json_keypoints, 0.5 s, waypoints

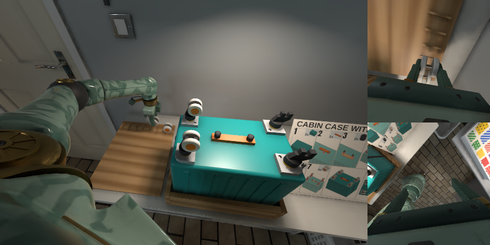R 415 -390 501, 0 0 -100, 0 -100 0, 110. L 486 516 77, 0 0 -100, 86 52 0, 37. Base. Head 38 45. Camera 143 50 624, 56 43 -71, 61 -79 0
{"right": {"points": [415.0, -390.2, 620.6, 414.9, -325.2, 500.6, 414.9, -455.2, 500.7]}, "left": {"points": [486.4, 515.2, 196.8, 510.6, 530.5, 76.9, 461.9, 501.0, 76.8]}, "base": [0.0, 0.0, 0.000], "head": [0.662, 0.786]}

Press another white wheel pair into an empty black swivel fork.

{"right": {"points": [415.0, -390.7, 620.4, 415.0, -325.6, 500.4, 415.1, -455.6, 500.4]}, "left": {"points": [528.9, 372.7, 320.6, 537.4, 378.1, 200.6, 520.1, 367.9, 200.6]}, "base": [0.0, 0.1, 0.000]}
